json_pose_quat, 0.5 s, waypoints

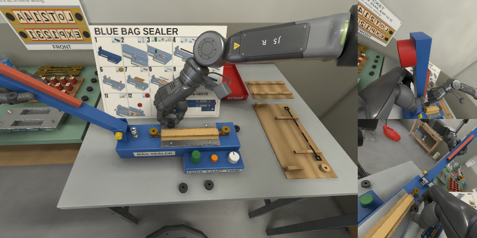R 456 -7 86, 0 -1 -100, -21 98 -1, 9, tips 17 31 123, 15 65 125, 6 45 62, -10 43 56, -22 42 51. L 432 269 243, -3 -98 -17, -100 3 0, 16, tips 15 -25 124, 15 -66 126, 6 -45 62, -10 -43 55, -22 -41 51. Base. Head -4 40. Camera 166 -5 447, 64 -6 -77, -7 -100 1
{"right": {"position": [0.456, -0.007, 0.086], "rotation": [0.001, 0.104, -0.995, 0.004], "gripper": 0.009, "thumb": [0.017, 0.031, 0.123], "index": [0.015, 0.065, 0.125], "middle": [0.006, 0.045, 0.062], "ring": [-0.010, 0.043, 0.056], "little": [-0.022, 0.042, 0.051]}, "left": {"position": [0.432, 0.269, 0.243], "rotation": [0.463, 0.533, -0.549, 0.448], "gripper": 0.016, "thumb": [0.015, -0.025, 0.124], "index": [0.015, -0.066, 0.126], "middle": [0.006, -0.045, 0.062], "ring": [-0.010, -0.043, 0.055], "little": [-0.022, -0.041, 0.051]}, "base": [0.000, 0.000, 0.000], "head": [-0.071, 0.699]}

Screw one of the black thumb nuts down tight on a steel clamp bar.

{"right": {"position": [0.455, -0.006, 0.086], "rotation": [0.002, -0.132, -0.991, -0.001], "gripper": 0.000, "thumb": [0.018, 0.041, 0.121], "index": [0.017, 0.053, 0.122], "middle": [0.006, 0.045, 0.063], "ring": [-0.010, 0.043, 0.055], "little": [-0.021, 0.041, 0.052]}, "left": {"gripper": 0.001, "thumb": [0.017, -0.040, 0.121], "index": [0.017, -0.051, 0.122], "little": [-0.021, -0.041, 0.051]}}
